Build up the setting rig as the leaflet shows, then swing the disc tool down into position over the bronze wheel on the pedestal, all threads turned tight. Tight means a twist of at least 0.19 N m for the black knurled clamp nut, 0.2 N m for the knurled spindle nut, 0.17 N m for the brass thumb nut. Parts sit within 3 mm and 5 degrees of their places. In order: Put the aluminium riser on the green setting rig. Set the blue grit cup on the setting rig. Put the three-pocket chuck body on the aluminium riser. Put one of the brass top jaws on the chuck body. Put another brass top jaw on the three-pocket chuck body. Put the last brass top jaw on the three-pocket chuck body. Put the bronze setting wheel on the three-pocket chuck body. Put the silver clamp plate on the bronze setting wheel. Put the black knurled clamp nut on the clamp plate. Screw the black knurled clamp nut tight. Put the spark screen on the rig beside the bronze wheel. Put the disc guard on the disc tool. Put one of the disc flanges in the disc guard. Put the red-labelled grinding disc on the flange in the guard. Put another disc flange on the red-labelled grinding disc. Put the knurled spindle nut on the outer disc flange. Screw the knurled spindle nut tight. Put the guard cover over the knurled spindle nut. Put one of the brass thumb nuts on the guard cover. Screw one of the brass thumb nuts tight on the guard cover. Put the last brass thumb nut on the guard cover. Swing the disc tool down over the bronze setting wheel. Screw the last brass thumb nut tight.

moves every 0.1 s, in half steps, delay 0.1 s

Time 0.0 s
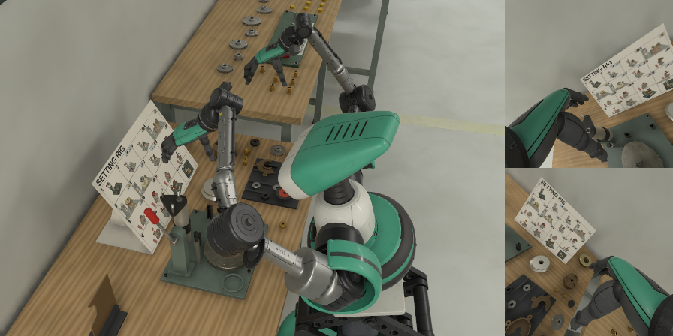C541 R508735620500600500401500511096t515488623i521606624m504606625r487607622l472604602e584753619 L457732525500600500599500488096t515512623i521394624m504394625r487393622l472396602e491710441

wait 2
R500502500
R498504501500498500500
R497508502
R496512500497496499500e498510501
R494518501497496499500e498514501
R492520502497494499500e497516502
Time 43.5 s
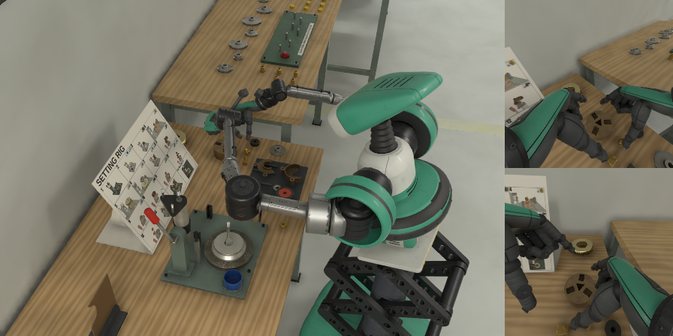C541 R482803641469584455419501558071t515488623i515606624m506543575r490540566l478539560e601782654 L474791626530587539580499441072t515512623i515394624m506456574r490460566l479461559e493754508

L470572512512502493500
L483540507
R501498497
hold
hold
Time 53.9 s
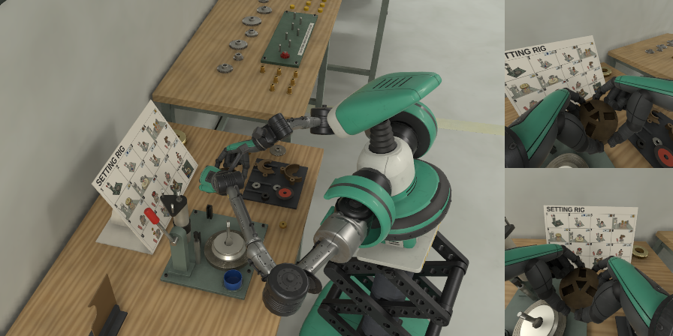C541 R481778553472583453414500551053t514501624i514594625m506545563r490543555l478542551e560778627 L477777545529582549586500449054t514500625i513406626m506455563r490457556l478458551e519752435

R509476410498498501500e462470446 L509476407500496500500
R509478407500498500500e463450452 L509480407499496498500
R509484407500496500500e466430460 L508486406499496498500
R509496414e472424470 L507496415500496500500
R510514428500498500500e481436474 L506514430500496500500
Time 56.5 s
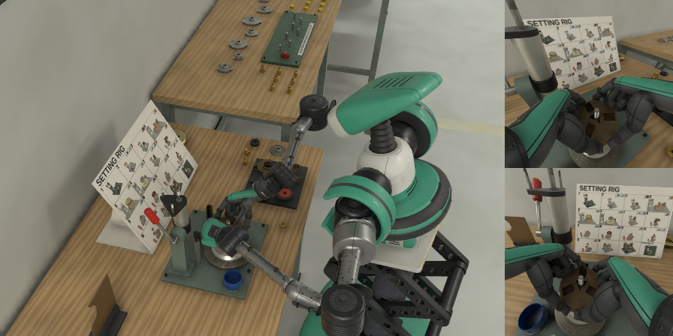C541 R483798523474584453412499547053t514501624i514594625m506545563r490543555l478542551e549760613 L480797515527582551588500453054t512501625i513407626m506455563r490457556l478458551e549752420

R503506498498500501500t506542494 L503506501500498500500
R503510498 L503510501
R503512498 L503512501
L503506501
hold
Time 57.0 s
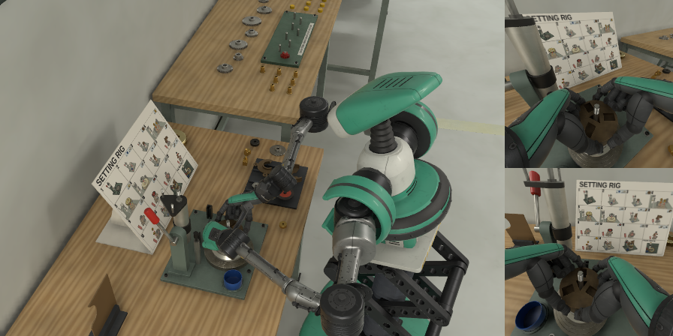C541 R483801523474584452412499547053t514501624i514594625m506545563r490543555l478542551e549762613 L480800515527582551588500453054t512501625i513407626m506455563r490457556l478458551e549752420

hold
R503506498 L503508501e498508501
R502520499e502522499 L501520502
R502522499e503534498 L501522502
R502512499e503532498 L501514502
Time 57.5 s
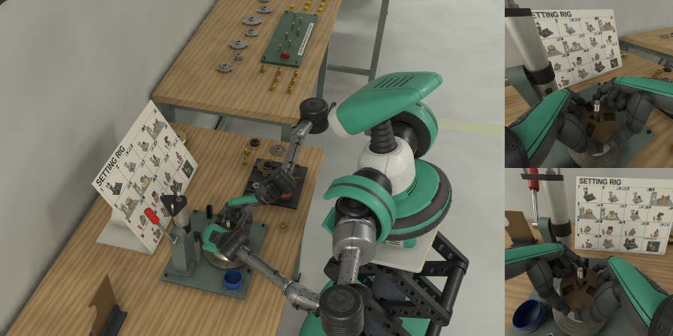C541 R483804523474584452412499547053t514501624i514594625m506545563r490543555l478542551e550764613 L480803515527582551588500453054t512501625i513407626m506455563r490457556l478458551e549753420

R503500498 L503502501
R504498500 Lt508460497i504538497
Lt508459496
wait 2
R501500497499500498500t503522500i502478501 L504504502t504479501i502519501
Rt499500500i500499500 Lt499500500i500501500
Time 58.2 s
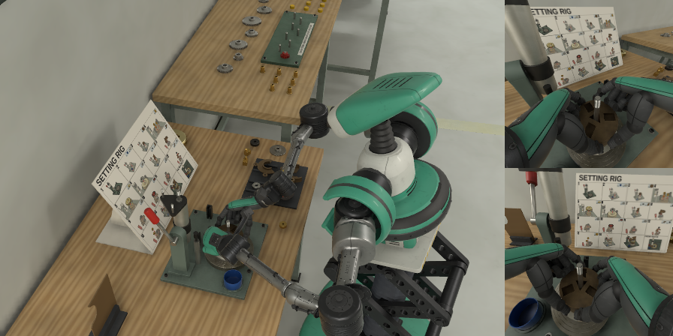C541 R483806523473584452412499547053t514501624i514594625m506545563r490543555l478542551e550768613 L480805515526582551588501453054t513501625i513407626m506455563r490457556l478458551e549753420

Rt500499500i500501500 Lt500501500i500499500
Rt501499500i500501500 Lt500501500i500499500
Rt501499500i500501500 Lt501501500i500498500
Rt501498500i500501501 Lt501502500i500498500
Rt501491499i501507499m500499505r500498504l500499503 Lt502507499i501492499m500501505r500502504l500501503
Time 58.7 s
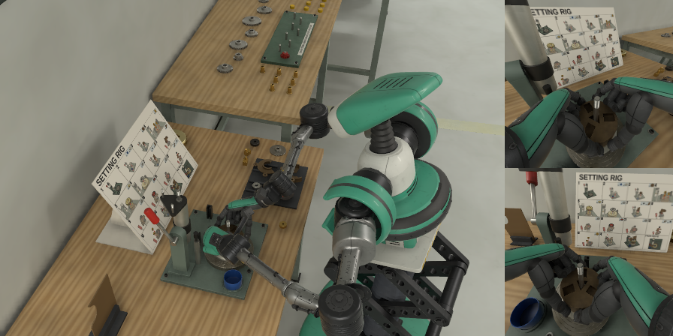C541 R483806522474583452412499547058t514498624i514598625m506545563r490543555l478542551e550768613 L480805515526582551589501454059t512504624i513404626m506455563r490457556l478458551e548753421

Rt501489499i502508498r500499503 Li502492499
Rt501492499i502507498m500499510r500498507l501498506 Lt502504500m500500510r500502507l501502506
Ri501503500m500500508r500499504l500499503 Lt501501500m500500509r500500504l500501503
Rm500501508l500500503 Lt501500500m500499510r500500504l500500503
Rt500501500i499498501m500501507r500500502l500500502 Li501498499m500499507r500500502l500500502
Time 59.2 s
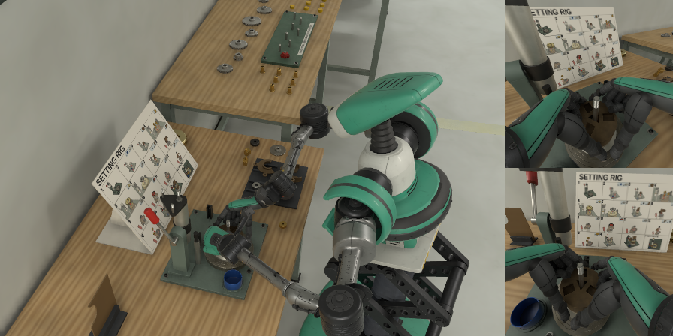C541 R483806522474584452412499547072t515488623i516606624m506544574r490541562l478540556e550768613 L480805515526582551589501454068t514511623i515398625m506457574r490459563l478460557e548753421

R500502500m500501506 Lm500499505r500500502
Rr500500502 Li500497499r500500502
Rm500500503r500500502l501500501 Ll501500501
Li500496499r500501501
Lm500500502
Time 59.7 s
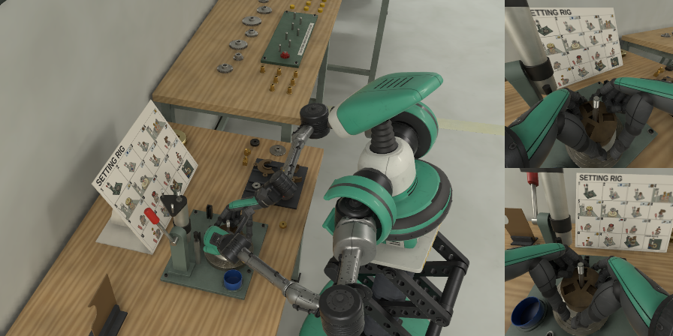C541 R483806522474584452412499547070t515489623i515605624m506543578r490541565l479540559e550768613 L480805515526582551589501454069t515511623i515396624m506457577r490459566l479460559e549753421

Rm499501500r500499501l500499501 Li500499500m500500501l500501501
Rm499501499
hold
Rm500500499 Lm501500500
Rm500500499
Lm500500499
Rm501500499
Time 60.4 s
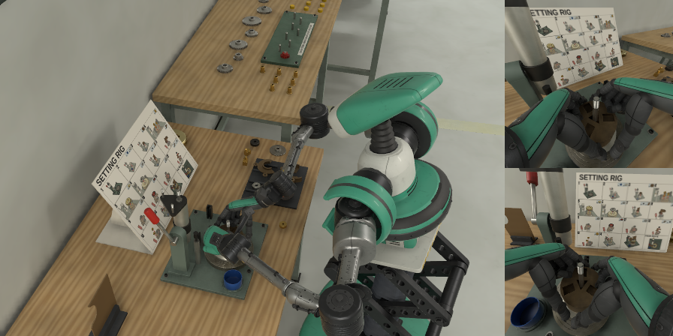C541 R483806522474584452412499547070t515489623i515605624m506544576r490540566l479539560e550768613 L480805515526582551589501453069t515511623i515397624m506457576r490460566l478461560e548753421

Rm501499499 Lm500500499
Rm501499499 Lm500499499
Rm500499499 Lm500499498
Rm500500499
Rm500500499
hold
hold
Lm500501499
hold
hold
Lm500501500
hold
hold
hold
hold
Rm500500501
Lm500500501
hold
hold
hold
Lm501500500
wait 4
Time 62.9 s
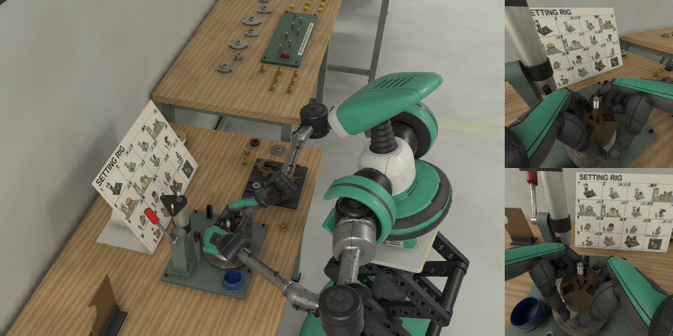C541 R483806522474584452412499547070t515489623i515605624m506544575r490540566l479539560e550768613 L480805515526582551589501453069t515511623i515397624m507457575r490460566l478461560e548753421

hold
R502492503 L500496496m499500500
R505478509500500500500 L497482490
R505464513 L495468487
R508460514 L494462485
R511456519 L492458482
R515452526e509474527 L485452474
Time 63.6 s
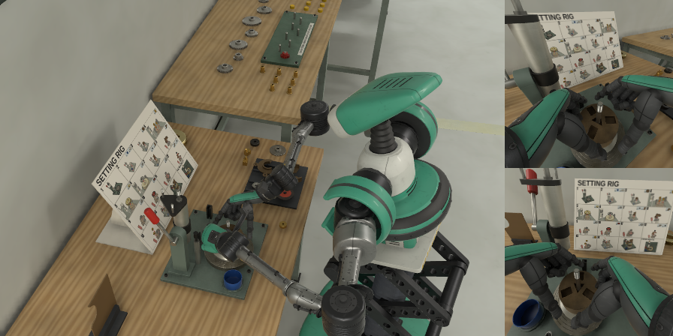C541 R484800524474584452412499547070t515489623i515605624m506544575r490540566l479539560e551766615 L479799513526582551589500454069t515511623i515397625m506457575r490460566l478461560e550753420

R516448532e512470533 L482448469
R518446536 L482446464
R517458530 L486458471
hold
R502496503 L498496497
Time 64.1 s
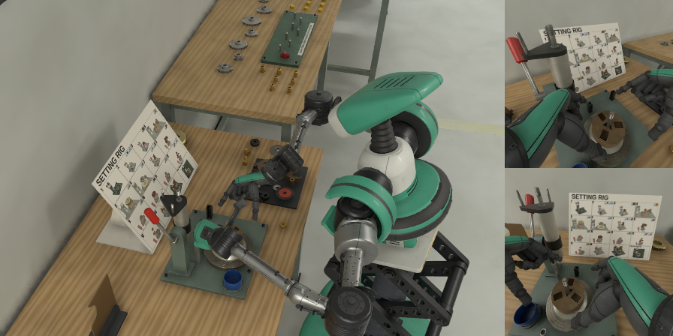C541 R488788532474583452412499547070t515489623i515605624m506544575r490540566l479539560e553760622 L475787506526582551589500454069t515511623i515397625m506457575r490460566l478461560e552753420

L500500500
hold
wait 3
R501500502
hold
hold
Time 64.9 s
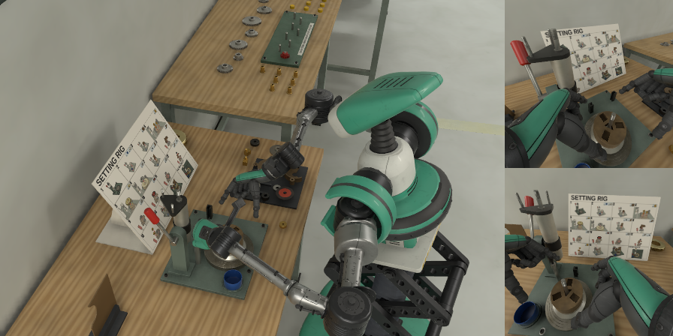C541 R488787532474584452412500547070t515489623i515605624m506544575r490540566l479539560e553760623 L475787505527582551589500454069t515511623i515397625m506457575r490460566l478461560e552753420

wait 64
Li501498500m500500505
Lt500501500i504498500m499497523
Li507498500m499475543
Li507499500m501442543
Lm501441526
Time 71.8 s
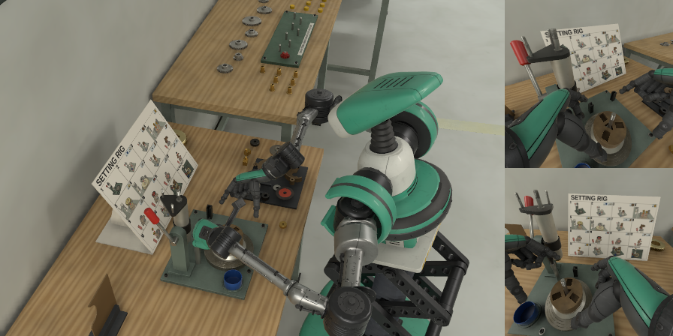C541 R488788533474584452412500547070t515489623i515605624m506544575r490540566l479539560e554760623 L475787505527582551589500453073t515512623i519395624m505453600r490460566l478461560e552753420

Lm501467507
Lm500486499
Lm500495499
hold
hold
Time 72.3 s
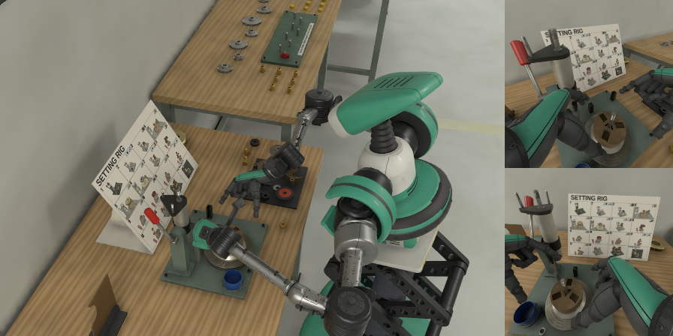C541 R488788533474584452412500547070t515489623i515605624m506544575r490540566l479539560e554760623 L475787505527582551589500453096t515512623i524394624m506394625r490460566l478461560e552753420

hold
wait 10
R515476522506500499500
R529450548511500496500 L501500506t500498501i500506501m500504500
R544430574517500493500e528452549 L508496534493496504500t500492501i500512501m500509500
R552428588517500490500e538448559 L514496568488494507500t500488501i500515501m500513500
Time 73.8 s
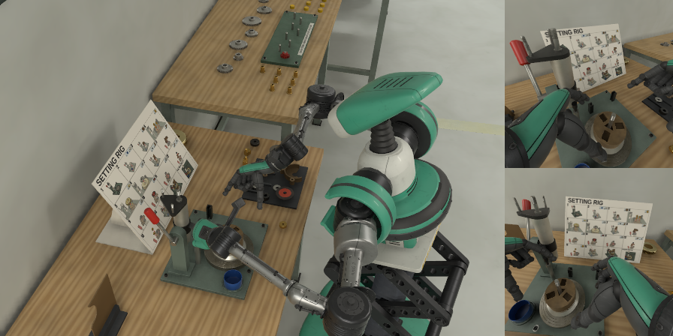C541 R492781539475586456412499547070t515489623i515605624m506544575r490540566l479539560e555758626 L475787506527582551589500454096t515511623i523398625m506396625r490460566l478461560e552753420

R556428599517500490500e547452563 L517504603483492510500t500487501i500512500m500513500
R558430603517498490500e554460563 L521514622482490508500i500512500m500513500
R558432603517498490500e560464560 L522520632482490508500i500511500m500512500
R560432602517500490500e564464556 L522522632482490508500t500497498i500512500m500512500
R560432602516500491500e568468551 L522524632484490509500t500492499i500512500m500512500
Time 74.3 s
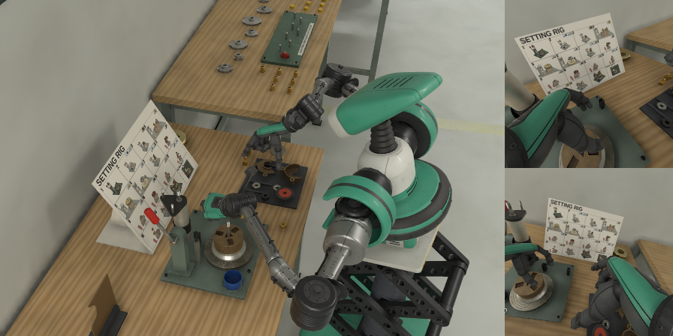C541 R507764564482593468412499547070t515489623i515605624m506544575r490540566l479539560e567747641 L479790533518590539592499460063t515496625i523419626m506416625r490460566l478461560e533752426

R561432603516500491500e571474547 L521526631484490509500t500490500i500507500m500512500
R561434603516500491500e573476544 L521530631483490507500t500489500i500505500m500505500
R561434603517500490500e585464539 L521530631483492507500t500489500i500503500m500505500e393514651
R561434603517498490500e590458534 L521530631483492507500t500489500e413510662
R563432602517500490500e596458528 L521528631483490507500t501493499i500505499m500505499l500500499e434506667
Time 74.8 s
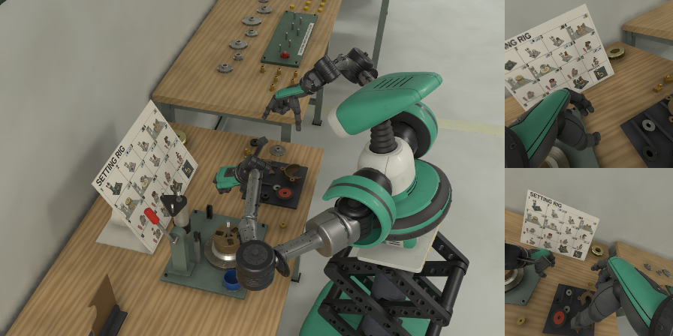C541 R523746593489598482412499547070t515489623i515605624m506544575r490540566l479539560e590737655 L484798569509596526595500468034t515480625i523430626m506430625r490460566l478461560e497756463

R562436601516500491500e592468519 L523532630482490505500t500499500i500501500m500501500l501500500e456508673
R560436602516500491500e588470512 L520532629482492505500t500498500i500501500e478504671
R556442595516500491500e576476508 L520534629482492505500t501486497i499505499m500505499r500500498l500500499e499504668
R551448586516500491500e565478502 L519534627483492507500t500498500i500499500m500499500r500500501l500500501e518504665
R543460572514500492500e555482499 L519532618483490507500r500500501l500500501e534504653
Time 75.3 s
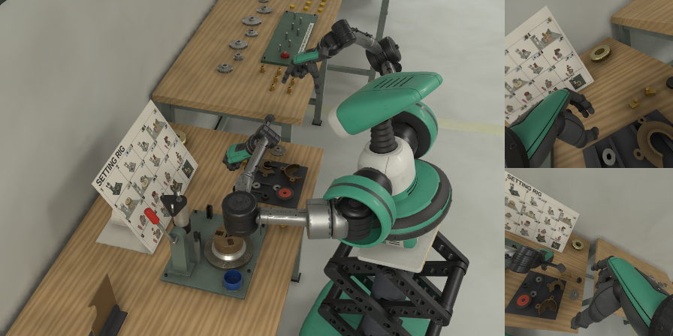C541 R537732615496600494412499547070t515489623i515605624m506544575r490540566l479539560e608731658 L489805598504599513597499474021t516470623i523435625m506434624r490460565l479461559e492758498

R535470558512500493500 L516532606482492505500r500500501l500500501e546504637
R522482534 L514528589486492503500
R507494512503500498500 L509526568489494504500
L503516537
L500508512
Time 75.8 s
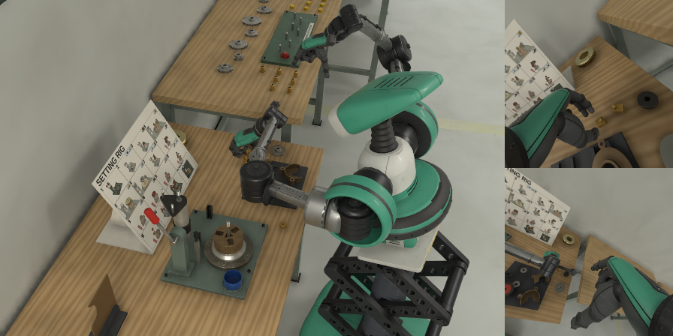C541 R543727626500600500412500547070t515489623i515605624m506544575r490540566l479539560e617730658 L492812621500600500598500481029t515475624i523431625m506431625r490460566l478461560e502759530

hold
L498500497
hold
hold
hold
hold
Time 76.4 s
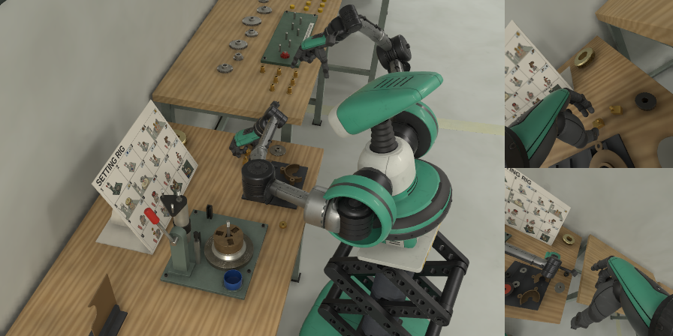C541 R543727626500600500412500547070t515489623i515605624m506544575r490540566l479539560e617730658 L492813621500600500598500481029t515475624i523431625m506431625r490460566l478461560e503760532

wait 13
L500514500499500498500
L500530500
L500534500
L500526500
L500514500
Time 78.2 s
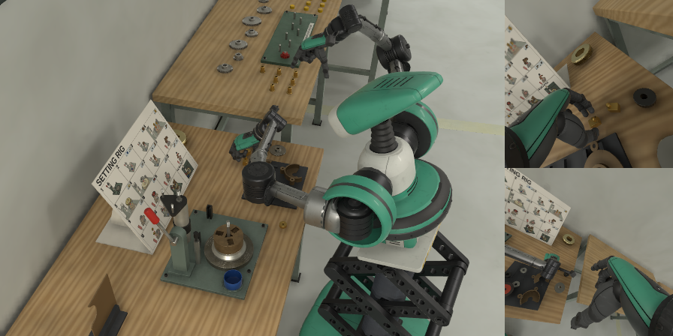C541 R543727626500600500412500547070t515489623i515605624m506544575r490540566l479539560e617730658 L492819621501600499598499481029t515475624i523431625m506431625r490460566l478461560e504762532

hold
hold
Lt500497500i500502500m500502500
Lt500491500i500508500m500507500
Lt500488500i500512500m500511500
Lt500497500i500503500m500503500
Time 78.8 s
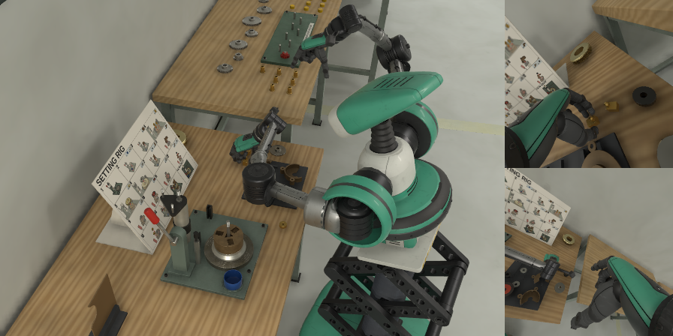C541 R543727626500600500412500547070t515489623i515605624m506544575r490540566l479539560e617730658 L492820621501600500598499481019t515470624i524436625m506435625r490460566l478461560e504763532

Lt501495498i500502499m500502499r500500499l500500499
Lt501488496i499504498m500503498r500500497l501500497
Lt502481493i499509497m500508497
Lt502484494m500508497r500500497l501499497
Lt502484495i498510497m500509497r500500497l501499497
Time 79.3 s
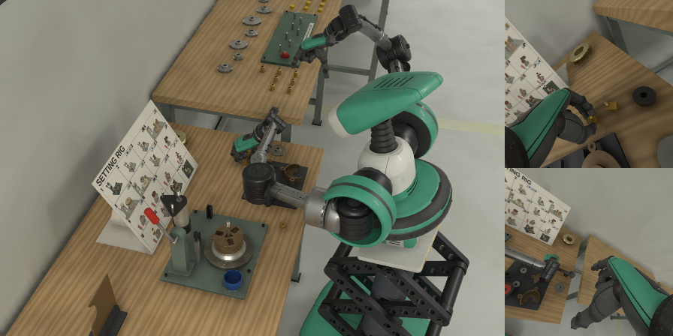C541 R543727626500600500412500547070t515489623i515605624m506544575r490540566l479539560e617730658 L492820621501600500598499481011t515464623i524439625m506438625r490460563l479461557e504763532

Lr500500497
L502498499r500500497l500500498
L502490499t502484494i499509497r500500497l500500498
L500480500
L500464500r500499498l500499498e496478500
